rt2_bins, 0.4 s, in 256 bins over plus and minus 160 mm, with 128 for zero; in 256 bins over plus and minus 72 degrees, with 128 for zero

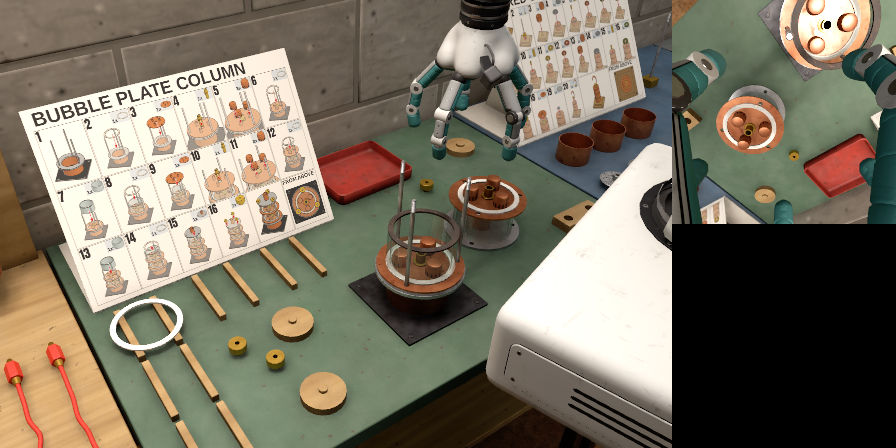R 412 -197 244, 0 -1 -100, 96 -28 0, 136, tips 0 -76 147, 73 -24 146, 45 62 147, -45 61 147, -73 -23 146. Base. Camera 38 544 679, 51 -62 -60, -77 -64 0

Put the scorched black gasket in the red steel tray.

0 125 193 136 128 128 128 35 128 128 128 128 128 128 128 128 128 128 128 128 128 128 128 128 128 128
